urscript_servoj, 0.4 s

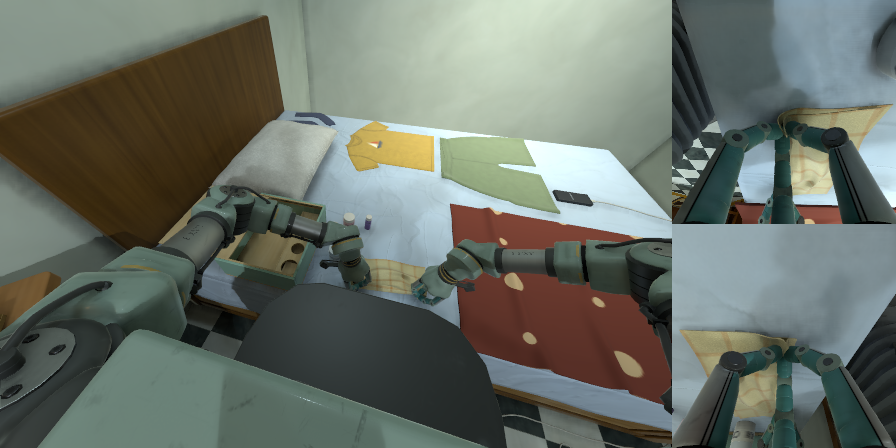R joints 80 33 -127 95 -110 45 77, 446 -163 518, -2 20 -98, -91 40 10, 0, tips 0 -10 146, 6 4 146, -6 4 146. L joints 67 23 -106 96 -133 67 99, 432 37 517, 2 -20 -98, 81 58 -10, 1, tips 0 10 146, 6 -6 144, -5 -5 145. Torso joints 183. Base. Camera 100 20 1214, 62 17 -77, 26 -96 0
servoj([1.4030, 0.5772, -2.2137, 1.6627, -1.9150, 0.7940, 1.3503]) # right
rq_move(254) # right
set_thumb([0.000, -0.010, 0.146]) # right
set_index([0.006, 0.004, 0.146]) # right
set_middle([-0.006, 0.004, 0.146]) # right
servoj([1.1635, 0.3977, -1.8502, 1.6697, -2.3288, 1.1666, 1.7192]) # left
rq_move(253) # left
set_thumb([0.000, 0.010, 0.146]) # left
set_index([0.006, -0.006, 0.144]) # left
set_middle([-0.005, -0.005, 0.145]) # left
set_torso([0.183])
set_base([0.000, 0.000, 0.0000])

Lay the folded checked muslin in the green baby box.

servoj([1.5197, 0.5480, -2.1904, 1.7254, -1.9495, 0.9908, 1.3894]) # right
rq_move(255) # right
set_thumb([0.000, 0.001, 0.140]) # right
set_index([-0.009, -0.005, 0.136]) # right
set_middle([0.009, -0.005, 0.136]) # right
servoj([1.3106, 0.3459, -1.8741, 1.6964, -2.2504, 1.3259, 1.6705]) # left
rq_move(255) # left
set_thumb([0.000, -0.002, 0.139]) # left
set_index([-0.006, 0.004, 0.136]) # left
set_middle([0.008, 0.005, 0.135]) # left
set_torso([0.182])
set_base([0.000, 0.000, 0.0005])
